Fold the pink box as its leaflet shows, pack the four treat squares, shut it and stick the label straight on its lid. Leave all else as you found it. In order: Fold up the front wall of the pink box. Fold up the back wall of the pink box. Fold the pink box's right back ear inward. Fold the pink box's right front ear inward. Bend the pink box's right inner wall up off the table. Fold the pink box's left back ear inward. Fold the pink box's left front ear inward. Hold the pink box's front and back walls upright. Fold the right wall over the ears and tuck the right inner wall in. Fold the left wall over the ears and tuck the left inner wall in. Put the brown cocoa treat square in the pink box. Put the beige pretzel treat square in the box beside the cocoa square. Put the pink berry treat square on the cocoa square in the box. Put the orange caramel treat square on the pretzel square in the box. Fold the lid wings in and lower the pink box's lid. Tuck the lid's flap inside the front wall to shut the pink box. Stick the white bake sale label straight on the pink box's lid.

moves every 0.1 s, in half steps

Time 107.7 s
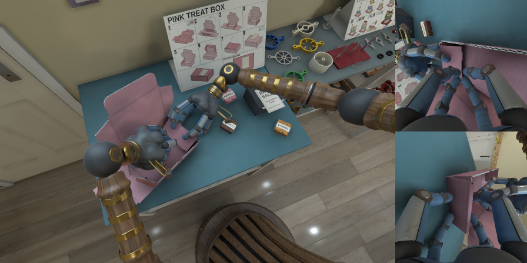C567 R490678327436539434431433527064t500458679i542500679m500542679r458500679e620620321 L477669312537583542515539409016t500520678i515500678m500485678r485500678e487639188

L523552527
R501504497494498500500 L516546519504498499500
R499500498492492501500 L512542515505498496500
R497496497491492504500t500500499 L507536508507500495500
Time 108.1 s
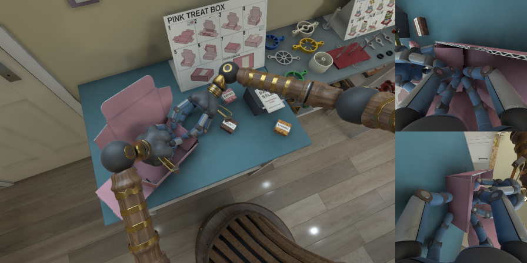C567 R490678327438537431431432526063t500458679i541500679m500541679r458497679e618620322 L481679317539581544516541410015t500520678i515500678m500486678r485500678e489640189

R496492495489496504500m500500499 L503526501510500494500m500499500
R497486493489500504500i498500499m500501500r492496502 L498520494513498490500
R496484491490500506500t500502500m500501500r494497501 L496520491513500489500
R497486493i499500499r497498500 L497518493513500489500
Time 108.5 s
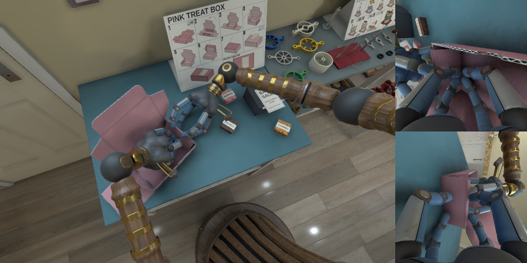C567 R489675327437531429434431529064t500458679i540500678m500541679r450491680e616621321 L480683316544574551519547414013t500518677i514500678m500486678r485500678e492641186

R498490494494500502500r501500500 L498516494512500491500
R500494496496500501500i502500500r504502499 L499516496509500495500t500502502i502500501r499500500
R500500496i502500501r506503499 L501514497t500502502i503500501m500498501r497501501
R499506496t500501500r507504499 L502512499t500503503i504500501m500497501r496502501
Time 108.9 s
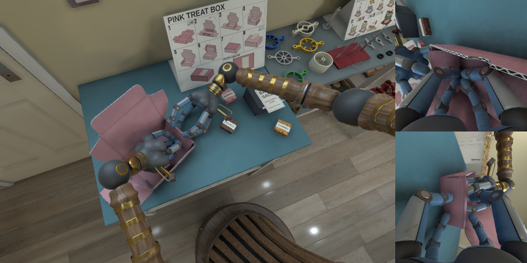C567 R489674326437529428434431530063t500459679i541500679m500541679r452492680e616621321 L480684316547569555521551417009t500513675i515500678m500485678r487497677e494642184

R499512498r507505499 Li504500501m500497501
R499514498502500499500t500499500r507506499 Li504500501m500496501r494503502
R500514500505498496500r506506499 Lt500506504i504500501r492504503
R502514499508498493500r504506499e499488515 Lt500508505m500497501r491504504
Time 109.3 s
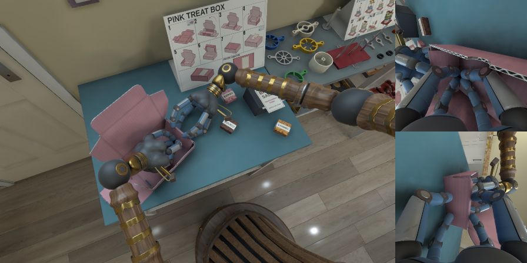C567 R490677327438531428433432529065t500458679i544503680m502543679r460500679e615621321 L480684316547569555521551417011t500512675i518500678m500482679r487497676e494642184

R503514501513500489500r501503499e508486516 Lt500509506i503500501r490505505
R503512501512502491500i496496499r499500500e508490510 Lt500511506r489505505
Ri494494499m495495499r498498501 Lt500512506i502500501r488506505
R501510497503500497500i492493498m494494499 L504512500t500513507m500499500r487506506
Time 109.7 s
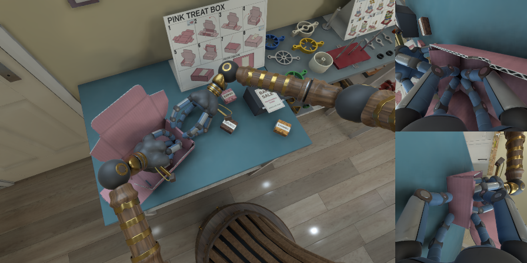C567 R490678328438537431431433526068t500458679i547505680m505546680r459500679e617619323 L480684316547569555521552417012t500513676i519500679m500481679r486499676e494642184

Ri491493498m493493498 Lt500514507m500501500r486506506
Ri490492498m492492498 Lt500515507
R498508494498502501500i489491497m491491498 L504514499497500499500t500516507i501499501m500501500r485506507
R495504493493504505500i489490497m491490497 Lt500517508r484506507
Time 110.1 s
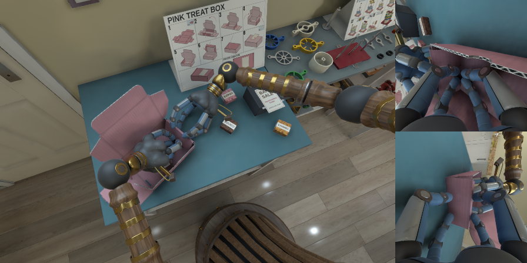C567 R490677327437534430432433528067t500458679i545504679m503545680r459500679e616619322 L480684316547569555521551417013t500514676i519501679m500482679r486499677e493642185

R495500493492504507500i489490497m490490497 Lt500517508r483506507
R495494493494502507500i490490497 Lt500518508r482506508
R497490493497500503500i491492498 Lt500519508r482506508
R497486493m494494498r501503500 Lt500519508r481505508
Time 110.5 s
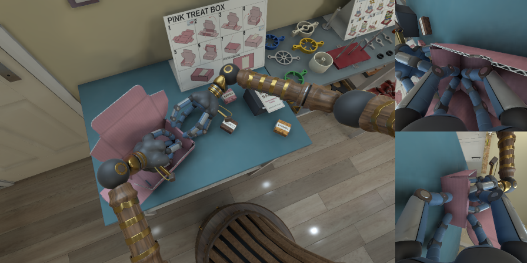C567 R489675327435529430435431532061t500458679i539497678m496539678r455496679e616621320 L479683316547569555521551417014t500515677i519501679m500482679r486500677e493642185

R497484493m497496499 L509512501497502499500t500520508i501498501r480505508
R495484493502500499500r504505499 L510510505497504499500r479505508
R495486493i500501500m504504501r504506499 L514510508499504498500t500520508i501498501r479504508
R497490493500498500500t500501500i505505501m506505502r504506499 L519512510501502497500r479502508
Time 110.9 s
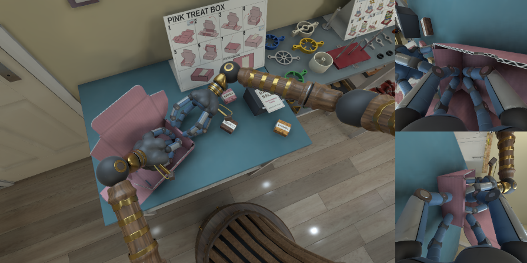C567 R489673327435531430434432531060t500457679i535494677m496538678r457499679e618621320 L480682317548569554520551417019t500520679i518500679m500482679r481502679e492641186

R497496493i507506501m505505501r504505499 L520514512503502497500r480502507
Ri505504502m502503501 L519518510503502497500t500515506r483503506
R495506493t500501500i503502501 L514518508
R497512493497500503500r501502501 L512518504501500497500t500513506i503499501r486505505
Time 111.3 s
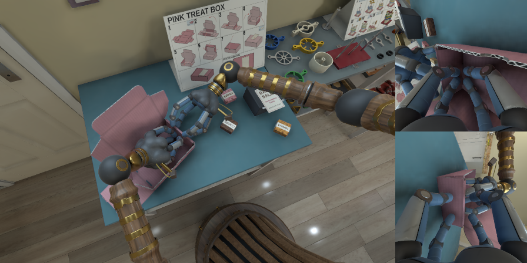C567 R489673327435531430434432531062t500459678i541500679m500541679r462503677e617621320 L482682319549567555520553417018t500521680i516500678m499483678r478499681e492641186

R497514493t500500501r499500501 Lt500513505m501498501r487505505
R495516493r497498502 Lt500512505i504499501m501497501r488505504
R496516495500498500500t500498501r496498502e488498507 Lt500512505r489506504
R499518496503500497500r495497502e495496508 Lt500511504i505499502r490506504
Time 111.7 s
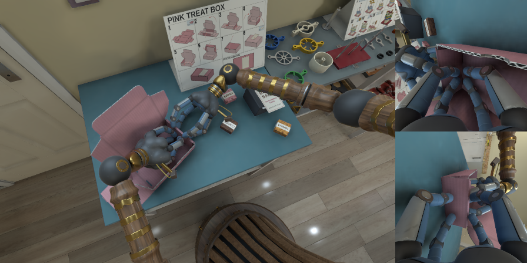C567 R490676327436530430434431531062t500460679i542500679m500542679r462503678e616621320 L482682319549567556521553418019t500521680i518500678m500482678r478499680e492641186

R501518497508500493500t500497501 Lt500510504m501497501r491506504
R503516501513500489500t500499500r495497502 Lm501497501r491507503
R503518501515500488500r499499501 Lt500509504r492507503
R502522499513500489500i494495499m495495499r500500499 Li505499502
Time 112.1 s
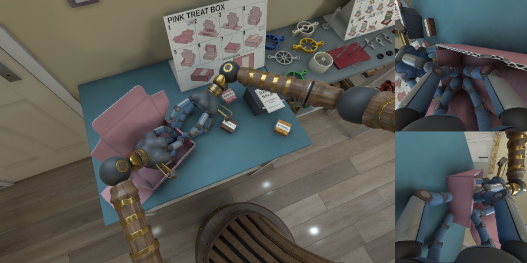C567 R490678328437539432430433526069t500458679i548506680m506547680r458500680e618619322 L482682319549567556521553418019t500520680i518500678m500482678r478498680e492641186

R502524499511500489500i492494499 Lt500508504m501497502r493508503
R501526497511500489500i489493498m493491498 Lr494508503
R499524496509500490500i487491498m493489498 Lt500507503r495508502
Ri485489497m491486498r498498501 Li505500503r495509502
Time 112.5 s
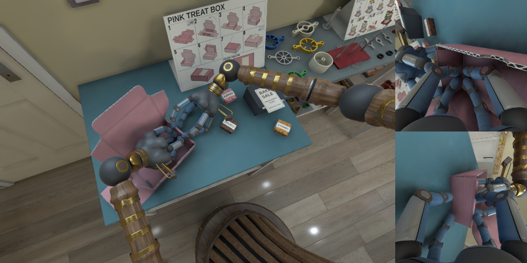C567 R491679329439543434428435524072t500458679i551510680m509550680r460501678e619618323 L482682319549567556521553418019t500520680i518500678m500482679r478498680e492641186

Ri483487497m490484497 Lt500506503r496509502
R498524494i481486496m488483497r497498501 Lm501496502r497509502
Ri479485495m487482496r497498501 Lr497509501
R498528494509500490500i478484495m486480496r497497501 Lt500505502
R497532497512498487500i476483494m485479495 Lr497509500
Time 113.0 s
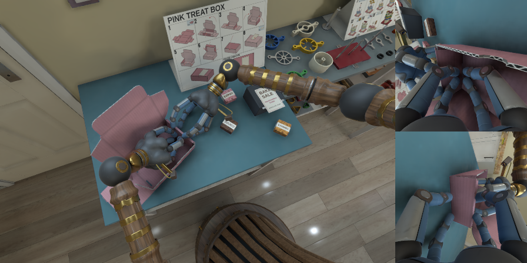C567 R491679329439544434428435523071t500458679i551509680m508549680r459500679e619618324 L482682319550566556521553418018t500519679i518500679m500482679r481500680e492641186

R499532496512498487500i475482494m484478495r497498501 L505510502t500505502i506500503
R499534496i473481493m482477494 L501504497m502496501
Ri471479492m481475494 L495498493498498501500
Ri469478491m480474493 L491492488t500504502r496505502
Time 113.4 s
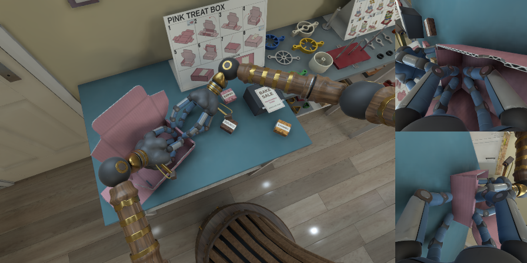C567 R491678329440546434427436522070t500458679i551508681m508548680r458499679e619617325 L481682318549567556521553418023t500521680i521500681m501479680r481505679e492641186

Ri468478489m479473492 L488486485498500501500i504500501m500500501r496503502
Ri466477488m478473491 L486482486496500501500t500499500i498500499m499502500
Ri465477487m477472490r499500500 L490486491496500501500t500496498i496500498m499503499r502495499
Ri464476486m477472489r501501499 L496494495t500496498i496500498r503493499
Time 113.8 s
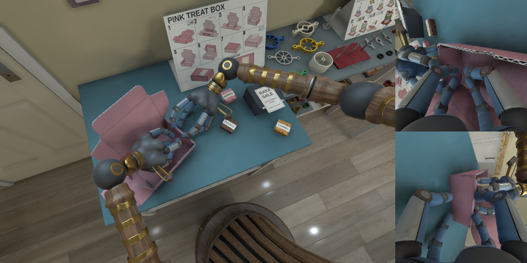C567 R491678329440545434427436522069t500458679i549507680m507547680r457499679e619617325 L479679315548568555521552417021t500520680i521500680m501480680r479504680e492642185

Ri464475485m476471489 Lr503494499
Ri463475485m476471489
Ri463474484m475471488 Lt500499500
R501542497511500489500i462474483m474470487
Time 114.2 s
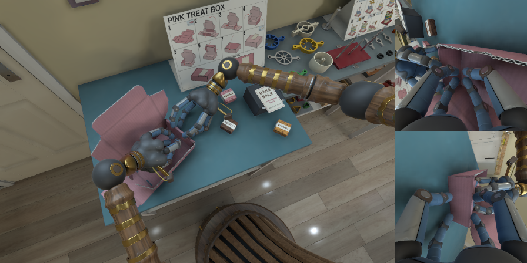C567 R490677329440545434427435522067t500458679i546505680m504545679r458500679e619617325 L479679315548568555521552417018t500519679i519500679m500481679r481500679e492642185

Ri462473482m474470487
Ri462473482m474470487 L497502503i499500500
Ri462472481m474470486
Rm474470486
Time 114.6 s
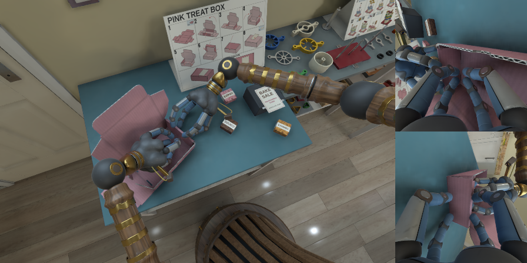C567 R490677328440545434427435522066t500458679i544504679m502544679r458500679e619617325 L479679315548568555521552417018t500518679i519500679m500481679r481500679e492641185

Ri462472481m474470486
Ri462471480m474470486
Rm474469486 L497498499
R502544499 L493488494
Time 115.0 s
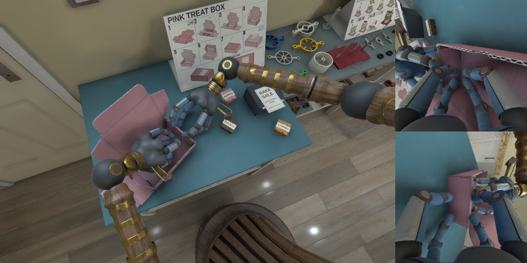C567 R490677328440545434427435522065t500458679i543503679m501543678r458500679e619617325 L479679315548568555521552417018t500518679i518500679m500481679r481500679e492641185

R502540499i462470480 L486476486
R504536499 L473456474
R504534499e502492510 L461442459503500497500
R499508496i483486490m486488493e502488510 L452444443511500489500
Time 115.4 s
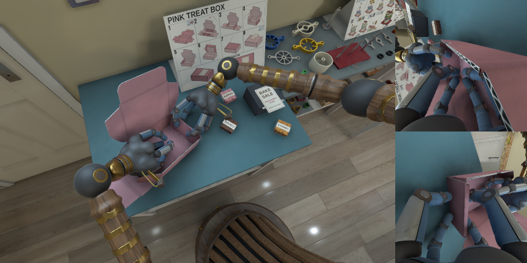C567 R490679329441550436425437520050t500456679i525483672m485526673r458497678e620616326 L473668309549567556522553418017t500518679i518500679m500481679r481500679e492642183

R501506497t500502499i488490492m489493495r501503501 L445452431521502481500t500501500
R503508497t500503499i491493495m491497498 L441462426529502476500
Rt500504499i495495497m493501500r502505501 L441472426532500472500
Rt500505499i498496498m495503500r502505500 L443480430532500471500
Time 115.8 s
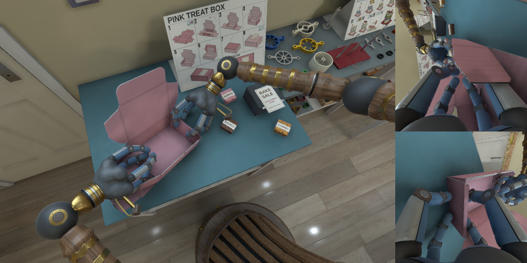C567 R491678328442551437424438519051t500456679i526484673m484528674r457498679e621615326 L461660294559545568533563430018t500518679i518500679m500481679r481500679e495643177

Rt500505499i501497500m497505501r503505500 L442486433532502472500t500505500i504500500m500497500r497500500
Ri503498501m499507502 L442492433530502473500t500512500i509500500m500491500r491500500
Ri505499502m500507502r503504500 L440496433530500473500t500506500i503500500m500497500r497500500
Rt500502499i506499502m501507502 L441498435530500473500t500508500i506500500m500494500r494500500e461490487
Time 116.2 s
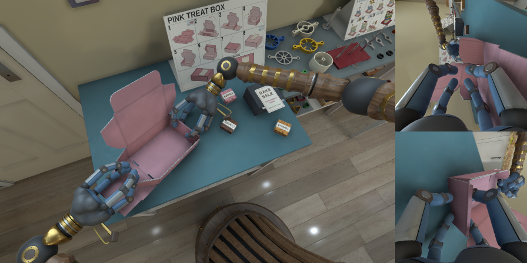C567 R490679328442551437424438520056t500460679i532487675m486536677r459502679e621615326 L448657281565516575546570445031t500527679i524500679m500476679r476500679e492643174

Ri506501502m503506501r501502499 L448500443527502477500t500506500i504500500r496500500
Rt500499500i507502502m503506501 L462500457519502484500t500508500i510500500m500491500r490500500
Ri506504502m504504501 L480500476511500489500t500501500i505500500m500496500r495500500
Rt500498501i505508502m504503501r500499500 L494500490t500504500i508500500m500492500r492500500
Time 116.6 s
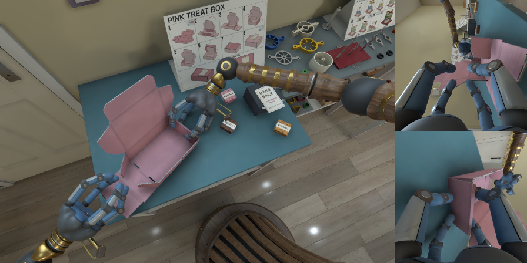C567 R490680328442551437424438519063t500460678i539491678m491542679r459503678e621615326 L440656273566499575554570454044t500533679i531500679m500469679r469500679e486641172

Ri503510501m505502500 L500500496502500499500t500508500i511500500m500489500r489500500
Rm506501500r499498500 Lt500514500i515500500m500484500r485500500
Rm507499500 Lt500516500i517500500m500482500r482500500
Rm508498500r499498501 Lt500517500i518500500m500482500r482500500
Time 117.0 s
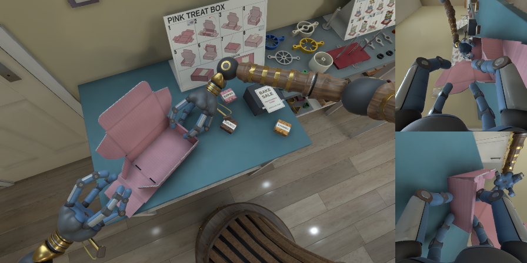C567 R491679328442551436424438519066t500459679i542499679m499544679r460501678e621615326 L440656273566498575554571454079t500550679i548500679m500451679r451500679e486641172

Ri500501500m507498500 Lt500517500i518500500m500482500r482500500
Rm504498500r498498501 Lt500517500i519500500m500482500r482500500
Rt500499500m498498500 Lt500517500i518500500m500482500r482500500
Rm496499500 Lt500517500i518500500m500481500r481500500
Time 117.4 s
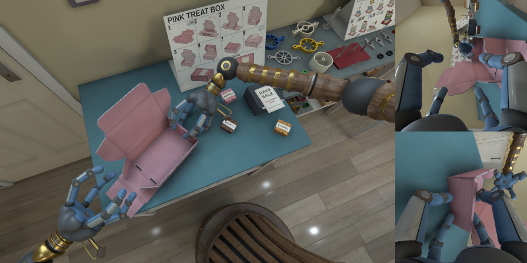C567 R491679328442551437424438519064t500458679i542500679m503542679r459501679e621615326 L441656273566498575554571454124t500572679i571500679m500429679r429500679e486641172

Rm496499500 Lt500517500i518500500m500481500r482500500
Lt500517500i518500500m500482500r482500500
Rm496499499r498497500 Lt500517500i518500500m500482500r482500500
Lt500517500i518500500m500482500r482500500
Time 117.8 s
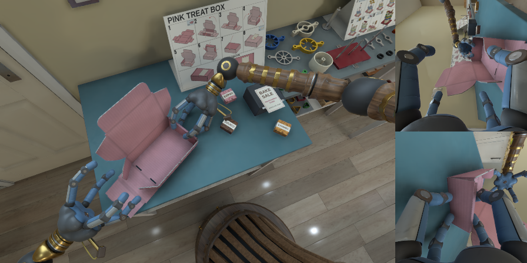C567 R491679328442551437424438519064t500458679i542500679m501542679r459501679e621615326 L441656273566498575554571454170t500595679i594500680m500405680r406500679e486641172

Lt500515500i518500499m500483499r482500499
Ri499499500m496499500r497497501 Lt500517497i517500497m500483497r483500497
Lt500517493i517500493m500483493r483500493
Lt500513492i517500490m500483490r483500490
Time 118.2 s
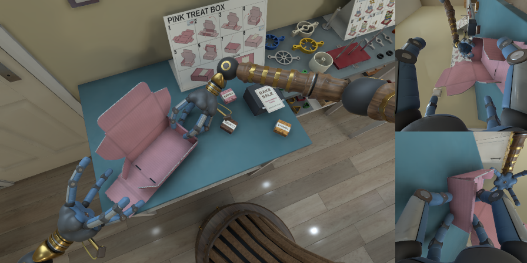C567 R491679328442551437424438519065t500458679i542500679m500542679r458500679e621615326 L441656273566498575554571454196t500617674i616500675m500384675r384500675e486641172

Lt500515489i518500488m500482488r482500488
Lt500517487i518500489m500482489r482500489
hold
Rm497498500
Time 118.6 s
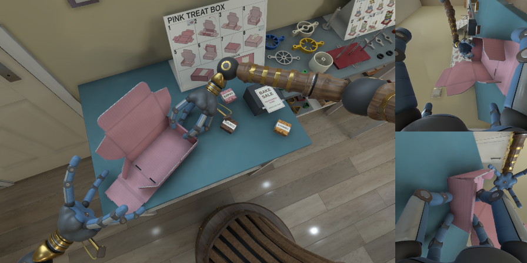C567 R491679328442551437424438519065t500458679i542500679m500542679r458500679e621615326 L441656273566498575554571454196t500635661i636500663m500364663r364500663e486641172

Rt500501500
hold
Rm497498499 L503500501
L507500506
L517498515
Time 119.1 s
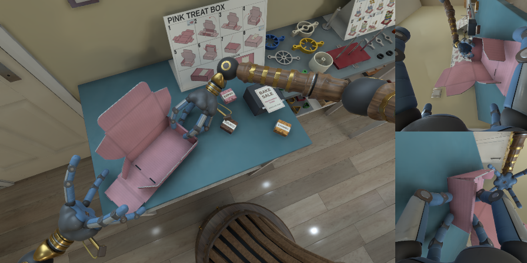C567 R491679328442551437424438519064t500458679i542500679m500542679r458500679e621615326 L441657274566498575554571454196t500636660i636500663m500363662r363500662e486641173

L527498526502500499500
L533500535
L537500539501500497500
Ri500500499 L537500539503500497500
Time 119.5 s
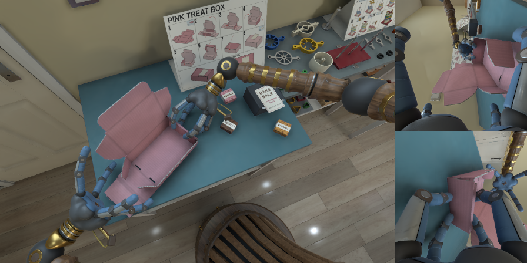C567 R491679328442551437424438519064t500458679i542500679m500542679r458500679e621615326 L447656281566497575554571455196t500636660i636500662m500363662r363500662e489642174

L536500538
Rt500500499i501499500 L533500535
L525498527502500499500
L514500514t500495505i495500502m500505502r505500502
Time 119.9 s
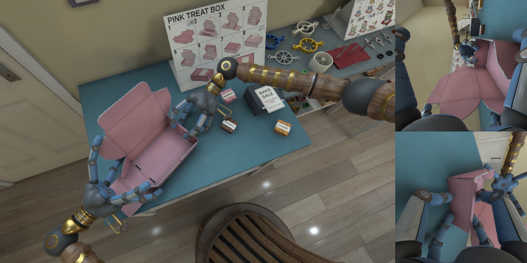C567 R491679328442551437424438519064t500458678i542500679m500542679r458500679e621615326 L454656289566495575555571456196t500636660i636500662m500363662r363500662e491643176

Rm498498499 L503506501t500494506i494500503m500506503r506500503
Rt500500501i499500500 L496508495t500491508i491500505m500509505r509500505
L495508491t500494504i489500507m500511507r511500507
L495508491t500499499i498500501m500502501r502500501
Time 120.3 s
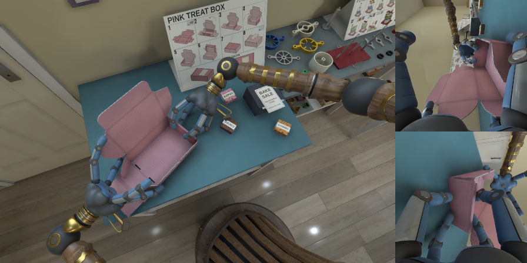C567 R491679328442551437424438519064t500458679i542500679m500542678r458500679e621615326 L454658288566495575555571456196t500627668i627500668m500373668r373500668e491642176

L495506493t500496501i494500503m500506503r506500503
Ri499500500 L496506495t500490505i487500505m500513505r513500505
Rm498499500 L498506494t500486508i480500508m500520508r520500508
L498504494t500488506i483500507m500517507r517500507
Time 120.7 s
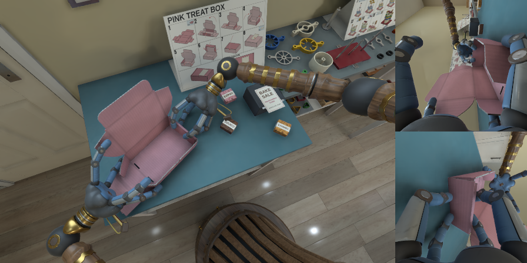C567 R491679328442551437424438519063t500458679i542500679m499541678r458500679e621615326 L453660288566495575555571456196t500619671i614500674m500386673r384499673e490642176

Lt500488506i485500506m500515506r516501507
Lt500480509i480500508m500520508r524503510
Lt500486508i490500506m500510506r516504508
Rm500499500 Lt500491505i500500502m500500502r510506505
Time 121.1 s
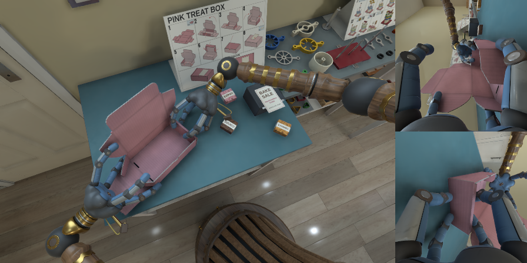C567 R491679329442551437424438519063t500458679i542500679m498541679r458500679e621615326 L453660287567495574555570455185t500611678i594500682m500406682r391494678e490642176

Lt500494503i508500499m500492499r506508503
Rm501499500 Lt500496502i509500498m500491498r504508502
R500496494m501499500 L503498501502498499500i508500498m500492498r503507502
R500488494m501499500 Lt500496501i507500498m500493498r503506501
